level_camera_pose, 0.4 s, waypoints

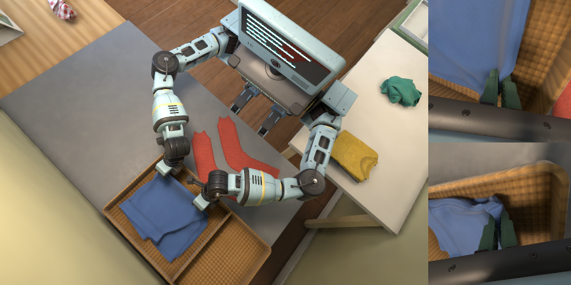R -60 991 218, -22 94 -25, 63 33 70, 6. L 79 989 98, -22 94 -25, 65 33 69, 7. Base. Camera 1041, 13 93 34, 99 -14 0
R485748305478594475563533570006 L520747274478594475565533569007 B500500500

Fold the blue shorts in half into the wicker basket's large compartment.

R485748305479595476563532570005 L520747275479595476565532569005
